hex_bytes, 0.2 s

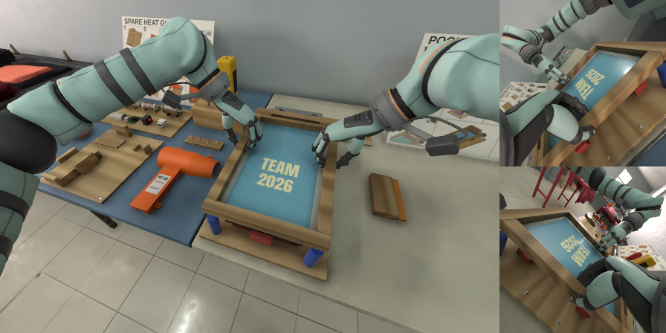R 157 274 263, 1 100 1, -94 1 34, 15, tips 13 26 104, 20 53 105, 5 53 106. L -23 276 327, 0 100 2, -94 0 34, 15, tips 13 -26 104, 20 -54 105, 5 -54 105. Base. Head 4 32. Camera 1252, -1 73 68, 100 2 0

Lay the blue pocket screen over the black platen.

7F07FB80080A81B800FFB8008008008008008008008008007EF7F97FC80981B800FFB800800800800800800800800800800800800800800
